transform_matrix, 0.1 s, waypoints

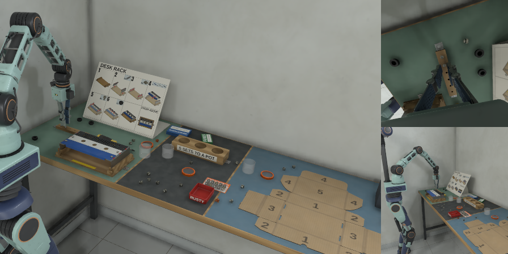R 559 174 50, 1 -1 -100, 100 -1 1, 17. Base. Camera -824 -1027 962, 83 33 -45, 41 -91 9
matrix: 0.015 1.000 0.007 0.559 1.000 -0.015 -0.007 0.174 -0.007 0.007 -1.000 0.050; gripper: 0.017
base: 0.000 0.000 0.000

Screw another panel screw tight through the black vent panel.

matrix: 0.006 1.000 -0.004 0.559 1.000 -0.006 -0.007 0.175 -0.007 -0.004 -1.000 0.033
base: 0.000 0.001 0.000
